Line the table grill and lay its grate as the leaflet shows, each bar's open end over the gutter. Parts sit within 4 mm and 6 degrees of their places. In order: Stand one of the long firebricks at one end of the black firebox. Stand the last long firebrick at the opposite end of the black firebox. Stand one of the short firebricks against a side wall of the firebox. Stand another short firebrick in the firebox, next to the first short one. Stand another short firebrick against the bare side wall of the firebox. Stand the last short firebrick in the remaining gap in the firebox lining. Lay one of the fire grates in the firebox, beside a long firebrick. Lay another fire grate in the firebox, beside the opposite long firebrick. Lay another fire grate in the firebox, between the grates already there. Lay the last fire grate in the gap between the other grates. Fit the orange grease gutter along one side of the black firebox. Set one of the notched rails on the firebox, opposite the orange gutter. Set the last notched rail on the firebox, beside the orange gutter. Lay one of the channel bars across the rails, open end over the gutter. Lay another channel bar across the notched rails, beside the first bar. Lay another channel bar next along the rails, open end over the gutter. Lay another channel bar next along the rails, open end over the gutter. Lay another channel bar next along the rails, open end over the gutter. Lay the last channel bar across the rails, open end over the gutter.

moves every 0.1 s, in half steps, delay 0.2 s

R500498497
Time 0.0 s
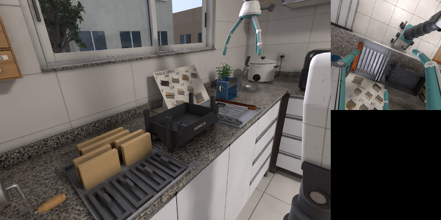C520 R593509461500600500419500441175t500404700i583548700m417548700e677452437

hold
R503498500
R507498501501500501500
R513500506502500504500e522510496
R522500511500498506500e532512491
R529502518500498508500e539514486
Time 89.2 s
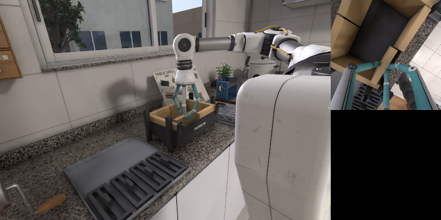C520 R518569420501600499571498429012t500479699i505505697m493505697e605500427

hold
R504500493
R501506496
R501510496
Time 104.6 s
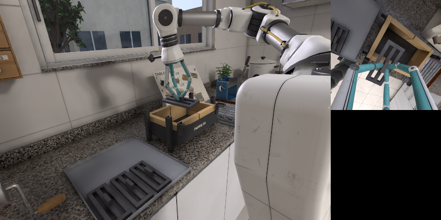C520 R512546423514598514569480569006t500486698i504505696m496505697e587482424

R569508636
R567518632503502500500e555528501
R564532626e547530501
R554550604e537534503
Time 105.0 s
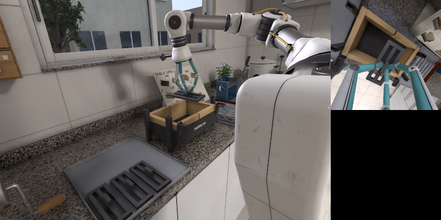C520 R522547444514598514569480569006t500486698i504505696m496505697e598487425

R542562580e527536505
R527558548
R511542523
R505524507
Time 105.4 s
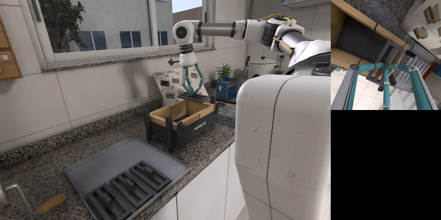C520 R531556461515598514570480569006t500486698i504505696m496505697e605491425

R500510497
R498502496500500500500
hold
hold
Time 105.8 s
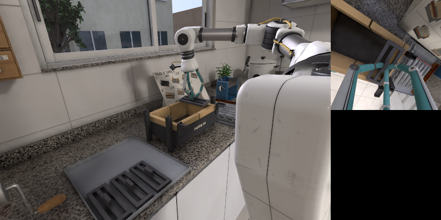C520 R532561463514598515570479569006t500486698i504505696m496505697e606494426

hold
hold
hold
hold
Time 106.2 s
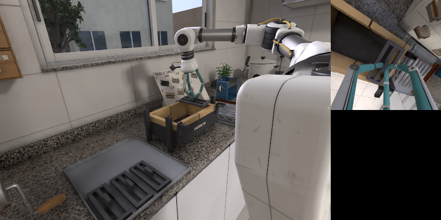C520 R532561463515598514570480569006t500486698i504505696m496505697e606494426

R500492494
hold
hold
R500496494
R498500496
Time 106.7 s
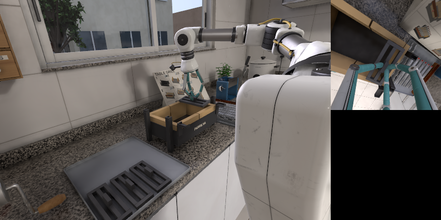C520 R532561463515598514570480569006t500486698i504505696m496505697e606494426

R498504496499498499500
R498508496i486489493m515490493
R498512496
R498518496
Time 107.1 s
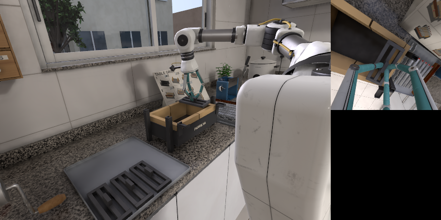C520 R531562463515598514569480569006t500486698i504505696m496505697e606495426

R498526496
R498536496
R498548496
R501558496
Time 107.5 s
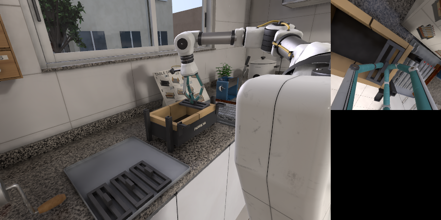C520 R531566463515598514569480569006t500486698i504505697m496506697e605496426

R503566497
R503568497
R503564500e502522504
R504554501
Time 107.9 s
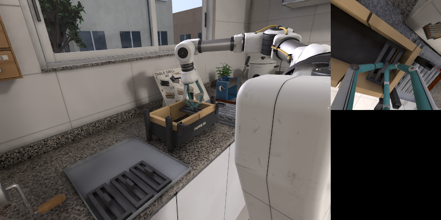C520 R532576463515598514569480569006t500486698i504505697m496506697e606500427

R504540501
R501524499
R500512497
R500504497
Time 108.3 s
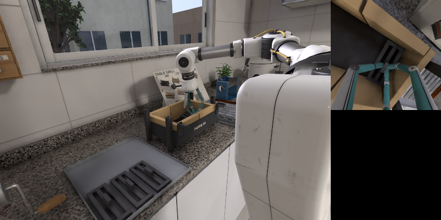C520 R532585464515598514569480569006t500486698i504506697m496506697e606503428

hold
hold
Rm514487492
hold
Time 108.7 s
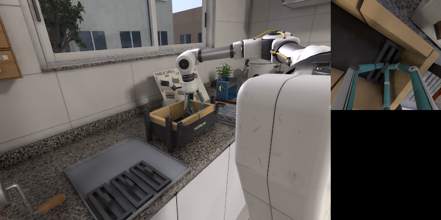C520 R532586464515598514569480569006t500487698i504507697m496507697e606503428

hold
R500494497
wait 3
R500498497t500516495i487488493m513488493
Rt500509497i495493496m505493496
Rt500501500i506499501m494499501
Rt500496501i511502502m489502502
Rt500496502i512502503m488502503
Rt500496501i509502502m490502502
R498494496t500499501i503501501m497501501
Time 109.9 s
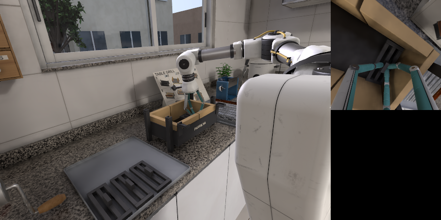C520 R532586464515598514569480569017t500484699i512508698m488508698e606503428

R500484494i499500500m501500500
R500464494t500501500
R497432492
R493404483t500497500i502502500m498502500
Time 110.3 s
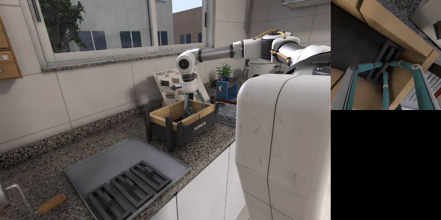C520 R532586464515598514569480569025t500481700i517509700m483509700e606503428

R483382468t500497500
R471376448m498501500
R457384425e475446492
R448400405e466450494
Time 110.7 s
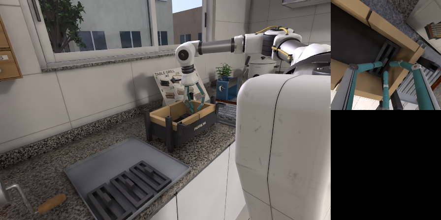C520 R531574462515598514569480569028t500479700i518510700m483510700e606499427

R440418390e454452494
R433436379
R430452374
R427466368
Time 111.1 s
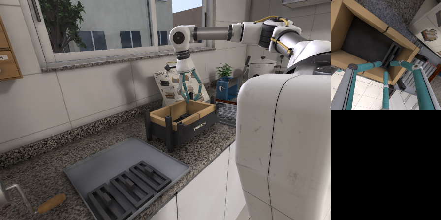C520 R524558450515598514569480569029t500479700i518511700m482510700e601491426

R428478367500500500500
R427484366
R427488366e416472489
R427492366500502500500
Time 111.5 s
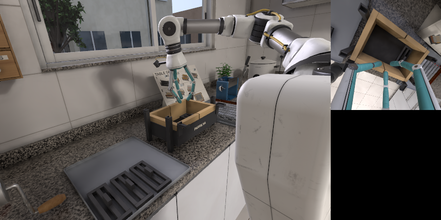C520 R513552431515598514569479569029t500479700i518511700m482510700e591486425

R427496366
R425502364
R427510366
R427520368e395488471
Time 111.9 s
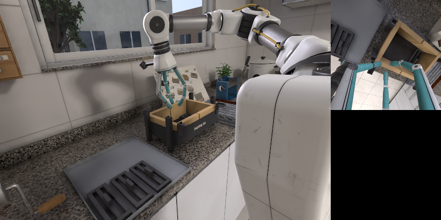C520 R501551408515598515569479569029t500479700i518511700m482510700e572481422

R428532370
R432548375
R438568383
R444588397
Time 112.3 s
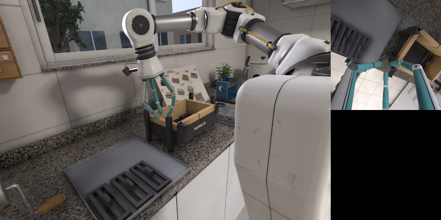C520 R491553391515598515569479569029t500479700i518511700m482510700e559479419

R454610416
R466618435500500503500
R479618457
R489600474e466550499
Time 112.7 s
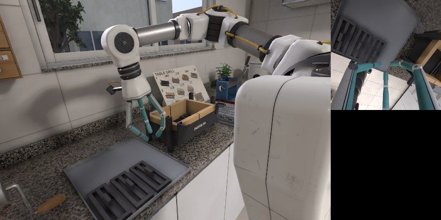C520 R482565375516598515569479569029t500479700i518511700m482510700e543483414

R495574485e480534501
R498548493
R498526496
hold
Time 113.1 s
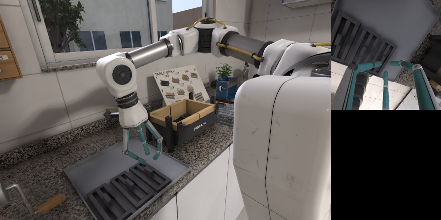C520 R479583369515598515570479569029t500479700i518511700m482510700e535491413

hold
hold
hold
hold
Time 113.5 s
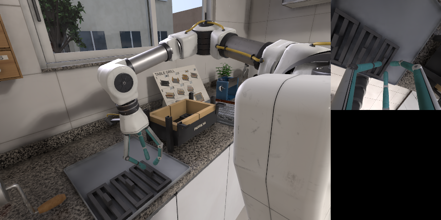C520 R479585369514598515570479569029t500479700i518511700m482510700e535492413

hold
R500500497
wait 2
R500508497
R500516497
R500528497
R499536499
R499536499
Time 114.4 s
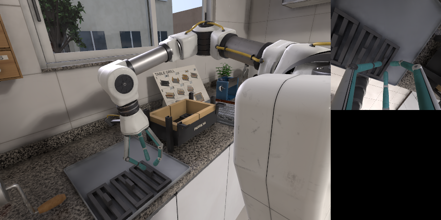C520 R479587369514598515570479569029t500479700i518511700m482510700e535493413

R499532499t500504500i497498500m503498500
R500522497t500506500i495497500m505497500
Rt500506500m505497500
R500504497t500502500i495497500m505497500
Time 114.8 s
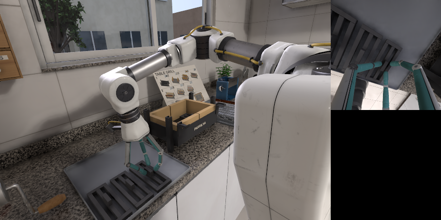C520 R479592370514598515570479569027t500480700i518510700m482510700e534496413

Rt500502499i499499499m501499499
Rt500509497i491495496m509495496
Rt500516494i483490492m517490492
Rt500521492i478487490m523486490
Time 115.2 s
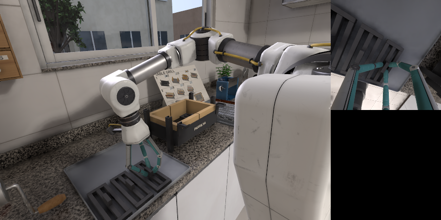C520 R479594369514598515570479569017t500484700i512507700m488507700e533497414

Rm518487491
R500496497
R500486497
R500470497501502499500
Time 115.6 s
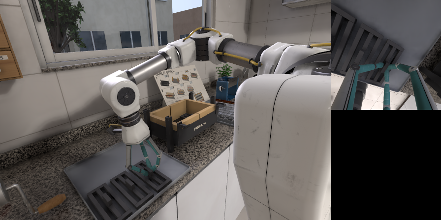C520 R479594370514598515570480569006t500486699i504506697m496506697e533497414

R501444499501508499500
R500422500500516500500
R500410500500530500500
R500412503500542500500
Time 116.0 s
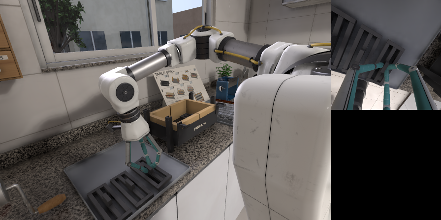C520 R479588370515598514572479566006t500486699i504506697m496506697e535494413

R499422504500550500500
R500434506500552500500
R500442506500554500500e518474500
R502446507500554500500e518476500
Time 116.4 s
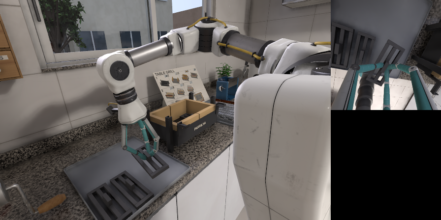C520 R479578370517598511584479551006t500486699i504506697m496506697e537490413

R502448510500554500500e520472499
R502448513500554500500
R504450514500554500500
R505450515500554500500
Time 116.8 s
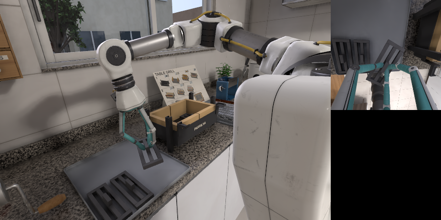C520 R480570372520598505595480525006t500486699i504506697m496506697e540486414

R505452518501554499500
R507452519501554499500
R508452521501554499500
R509454524500554500500
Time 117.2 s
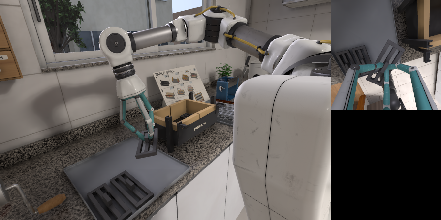C520 R480563374521598500598479497006t500486699i504506697m496506697e544482414

R509456526500554500500
R510460531500552500500
R512462532500552500500
R512464535500554500500
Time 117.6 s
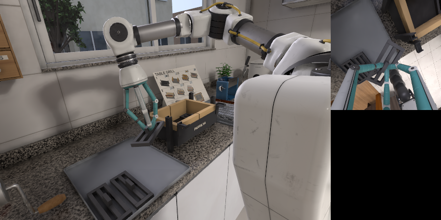C520 R482556379520598493592479467006t500486699i504506697m496506697e551479416

R513466536500554500500
R512470538500554500500e543488509
R514474539500554500500
R515478540501554499500
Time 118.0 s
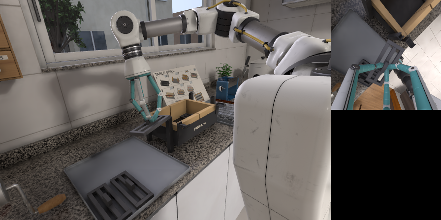C520 R483552384517598488581479445006t500486699i504506697m496506697e556478417

R517480542500554500500
R515482543501554499500
R515486543500554500500
R515488543501554501500
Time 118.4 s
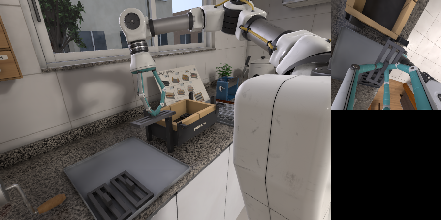C520 R485550390513598484562479424006t500486699i504506697m496506697e563477419

R515492543501554501500
R518492543501554501500
R518494543500554500500
R518494543500552500500e544498504
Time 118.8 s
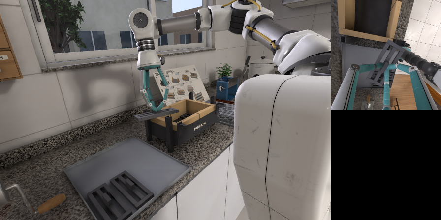C520 R488549398507598481535479408006t500486699i504506697m496506697e572477421

R517496544500552500500
R517494542501554499500
R517496542501554499500
R517494542501554499500
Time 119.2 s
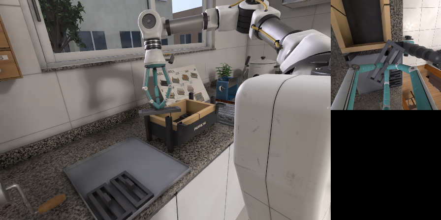C520 R490549404502598479511479403006t500486699i504506697m496506697e577476421

R517496542500554500500
R517496542501554501500
R517496542501554501500
R518498543500554500500
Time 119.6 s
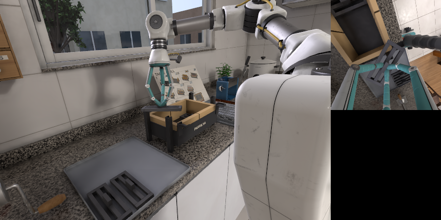C520 R492549411497598479483479404006t500486699i504506697m496506697e583476421

R517498542500554500500
R518500543500554500500e537500498
R520508547500554500500e537502498
R520516550500552500500e535506499
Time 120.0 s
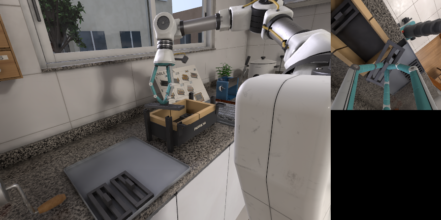C520 R494550418491598481456479413006t500486699i504506697m496506697e589477422

R519536551501544499500e530518505
R516550549503532500500e522524509
R512552535503520500500e515526510
R507542519e509520508
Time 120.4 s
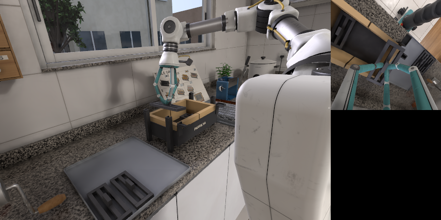C520 R497554426486598484435479427006t500486699i504506697m496506697e595477421

R504526504500504500500e505516507
Re502510504
hold
R500496497
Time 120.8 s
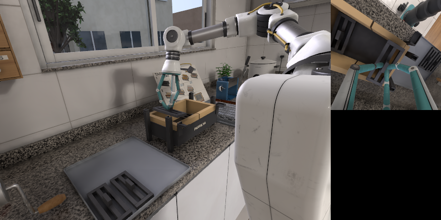C520 R498561430485598486430479431006t500486699i504506697m496506697e596481423

hold
hold
R497500495
R497506495
